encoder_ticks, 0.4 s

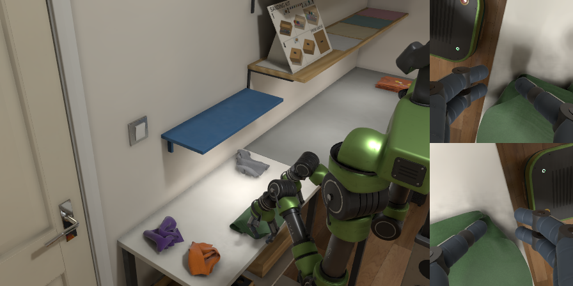R joints -11 -5 125 -11 -87 -164, 445 -169 20, -9 1 -100, -99 14 9, 30, tips 0 -25 146, 12 23 147, -12 23 147. L joints -32 -1 121 -24 -92 -143, 428 45 20, -8 -2 -100, 98 20 -8, 30, tips 0 24 145, 12 -23 147, -12 -23 147. Torso joints 545. Camera -189 1071 1093, 55 -67 -50, -76 -64 1
1926,1989,3474,1927,1063,183,30,0,-25,146,12,23,147,-12,23,147,1682,2040,3419,1779,997,423,30,0,24,145,12,-23,147,-12,-23,147,545

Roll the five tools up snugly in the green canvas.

1942,1959,3503,1936,1065,169,31,0,-25,146,12,23,147,-12,22,147,1683,2007,3453,1779,995,422,30,0,24,145,12,-23,147,-12,-22,147,545
